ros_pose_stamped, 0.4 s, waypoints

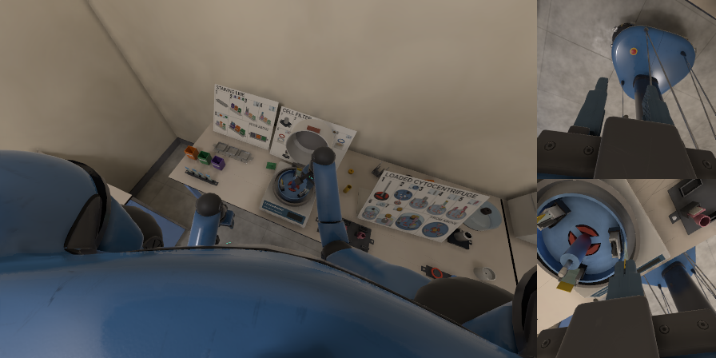R 478 -99 225, 0 0 -100, -59 -81 1, 0. L 236 223 221, 0 0 -100, 6 -100 0, 44. Base. Camera 94 14 954, 46 10 -88, 20 -98 0
right_pose: {position: {x: 0.4785, y: -0.0985, z: 0.2248}, orientation: {x: 0.950, y: -0.311, z: -0.001, w: 0.003}}
right_gripper: {position: 0.0001}
left_pose: {position: {x: 0.2362, y: 0.2233, z: 0.2208}, orientation: {x: 1.000, y: 0.030, z: -0.002, w: 0.000}}
left_gripper: {position: 0.0439}
base: {forward: 0.0000, left: 0.0000, turn_left: 0.000}

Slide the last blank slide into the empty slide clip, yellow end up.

right_pose: {position: {x: 0.4873, y: -0.0854, z: 0.2185}, orientation: {x: 0.936, y: -0.353, z: 0.000, w: -0.001}}
right_gripper: {position: 0.0000}
left_pose: {position: {x: 0.2358, y: 0.2232, z: 0.2209}, orientation: {x: 1.000, y: 0.030, z: -0.002, w: 0.000}}
base: {forward: 0.0000, left: 0.0001, turn_left: 0.000}
